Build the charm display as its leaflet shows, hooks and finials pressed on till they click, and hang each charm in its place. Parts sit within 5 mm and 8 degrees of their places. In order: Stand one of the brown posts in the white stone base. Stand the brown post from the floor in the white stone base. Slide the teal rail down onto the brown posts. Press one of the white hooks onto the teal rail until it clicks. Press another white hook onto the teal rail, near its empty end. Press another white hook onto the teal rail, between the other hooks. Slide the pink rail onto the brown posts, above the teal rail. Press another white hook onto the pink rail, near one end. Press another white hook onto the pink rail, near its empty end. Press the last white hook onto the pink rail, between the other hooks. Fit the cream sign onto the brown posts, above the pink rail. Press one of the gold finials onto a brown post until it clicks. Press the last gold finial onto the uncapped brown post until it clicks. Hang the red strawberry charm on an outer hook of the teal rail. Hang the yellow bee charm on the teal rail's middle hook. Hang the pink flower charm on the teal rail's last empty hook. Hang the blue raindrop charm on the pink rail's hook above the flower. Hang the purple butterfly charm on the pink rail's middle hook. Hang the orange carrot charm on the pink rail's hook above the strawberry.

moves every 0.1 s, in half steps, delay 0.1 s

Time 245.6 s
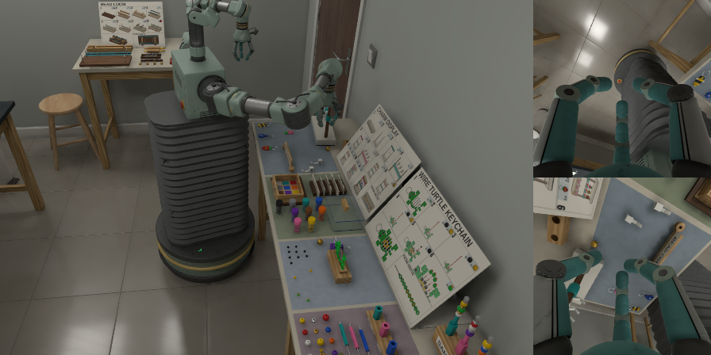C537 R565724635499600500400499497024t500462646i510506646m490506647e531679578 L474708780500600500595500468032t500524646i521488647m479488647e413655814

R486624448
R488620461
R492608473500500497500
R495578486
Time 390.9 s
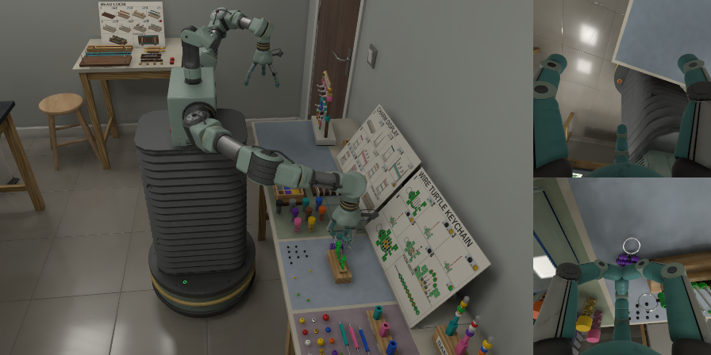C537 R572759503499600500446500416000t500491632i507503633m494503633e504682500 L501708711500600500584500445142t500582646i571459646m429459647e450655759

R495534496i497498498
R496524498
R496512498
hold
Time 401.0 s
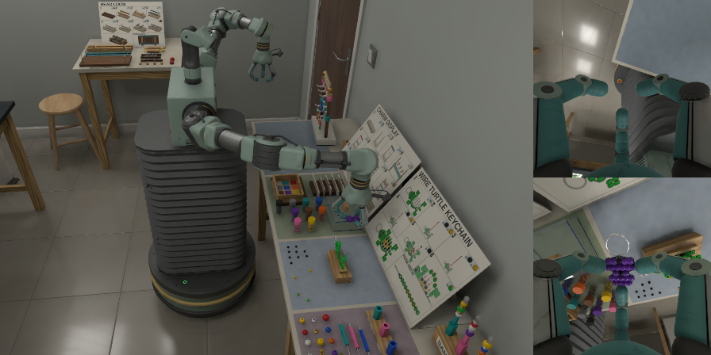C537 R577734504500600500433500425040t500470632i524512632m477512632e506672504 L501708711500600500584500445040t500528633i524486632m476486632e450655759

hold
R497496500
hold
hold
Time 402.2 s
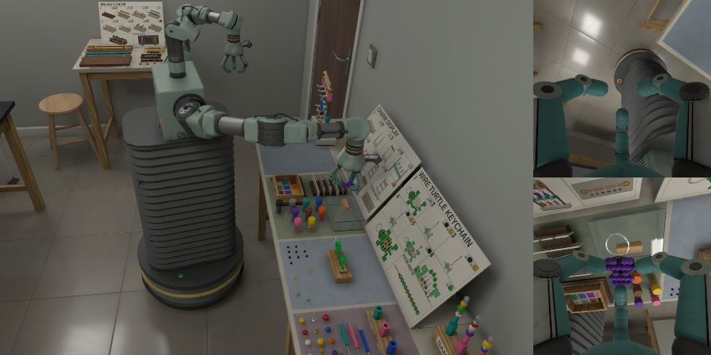C537 R578732552500600500451500413040t500470632i524512632m476511632e510671537 L459708738500600499593499464040t500528633i524486632m476486632e400655774

B486512526
hold
hold
hold
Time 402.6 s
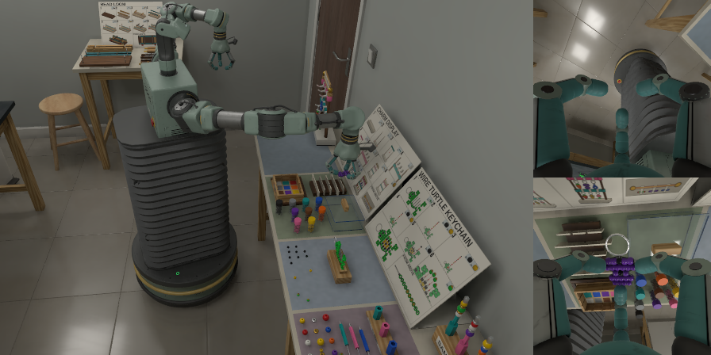C537 R579733561500600499455500411040t500470632i524512632m476511632e511671544 L451708741500600500595500469040t500528633i524486632m476486632e390655775

Rm503499498
hold
hold
R496496501
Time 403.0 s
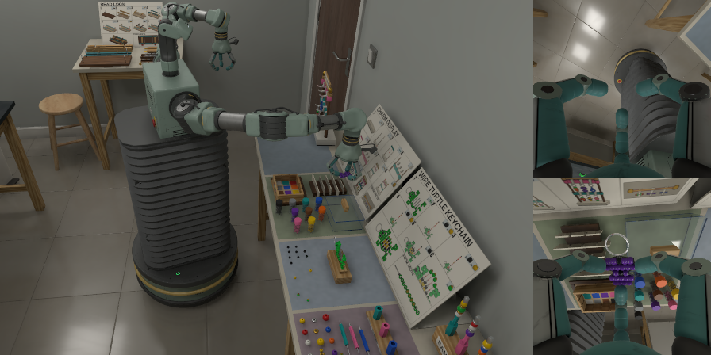C537 R579733561500600500455500411040t500470632i524512632m477512632e510671543 L451708741500600500595500469040t500528633i524486632m476486632e390655775

hold
hold
hold
hold
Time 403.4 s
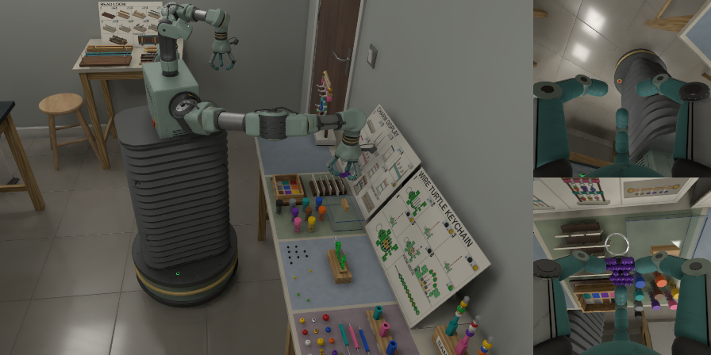C537 R579734561500600500455500411040t500470632i524512632m477512632e510671543 L451708741500600500595500469040t500528633i524486632m476486632e390655775

R495496506
R491492532
R487488562
R482480596
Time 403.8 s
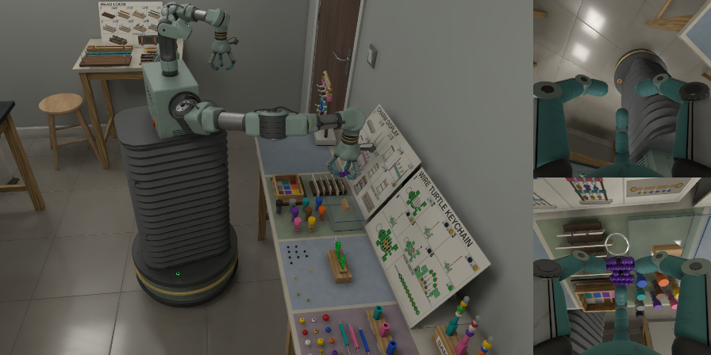C537 R578733565500600500455500411040t500470632i524512632m477512632e510670544 L451708741500600500595500469040t500528633i524486632m476486632e390655775

R476476615
R475470626500500497500
R473466628501500492500
R472464626500502483500
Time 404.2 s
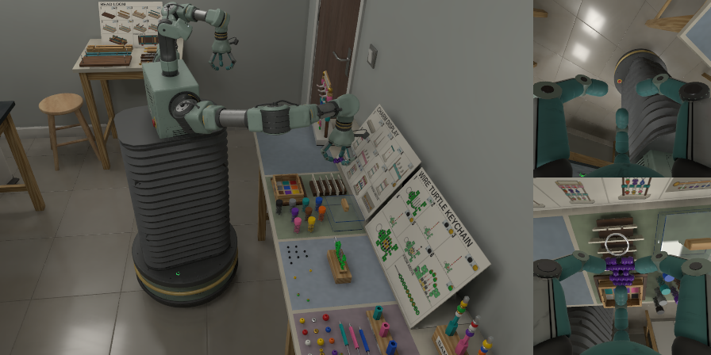C537 R574729585502600499455500411040t500470632i524512632m477512632e512667549 L451708741500600500595500469040t500528633i524486632m476486632e390655775

R469462626501502474500
R469462626502504469500
R469458626502504466500
R469458626502504466500
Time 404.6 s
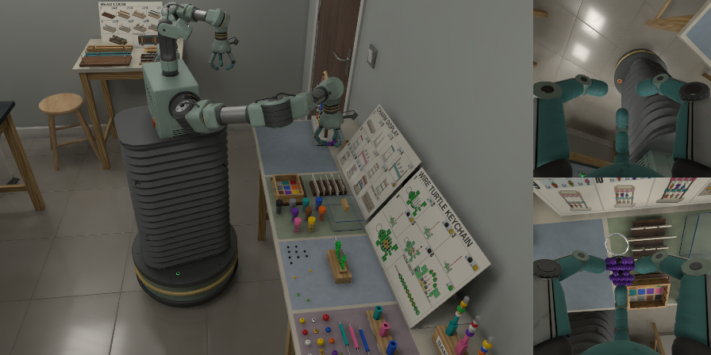C537 R570724603516599499455507411040t500470632i524512632m477512632e513664551 L451708741500600500595500469040t500528633i524486632m476486632e390655775

R468458624501504464500
R468460624502504463500
R468460624502502463500
R466462625504502465500
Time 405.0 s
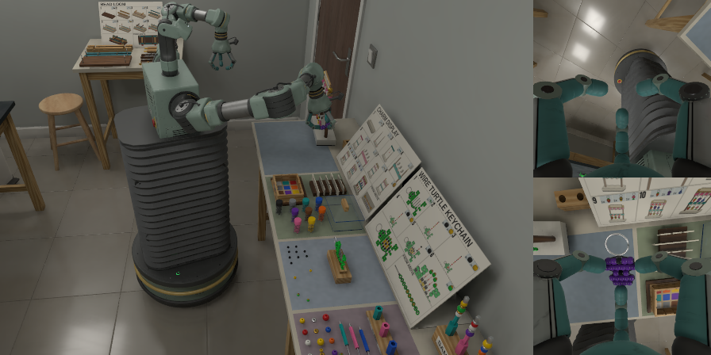C537 R565716627539592500455518412040t500470632i524512632m477512632e515658562 L451708741500600500595500469040t500528633i524486632m476486632e390655775

R466462625504502465500
R466466625504504465500
R466472625502504463500
R468480627502504463500
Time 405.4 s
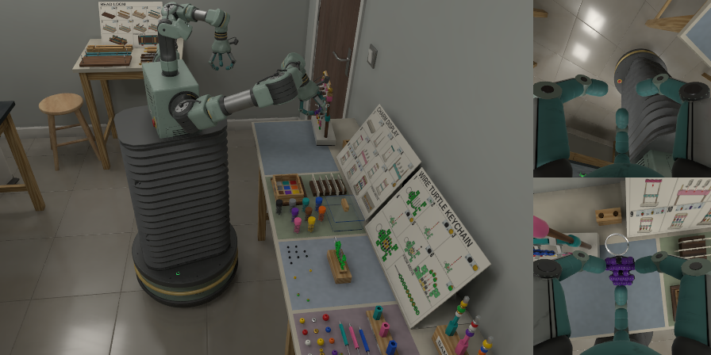C537 R561711646554584500458527414040t500470632i524512632m477512632e516654574 L451708741500600500595500469040t500528633i524486632m476486632e390655775

R469486628502502463500
R469496628504502465500i497498499m501498499
R470506627504502465500
R474520625504502465500
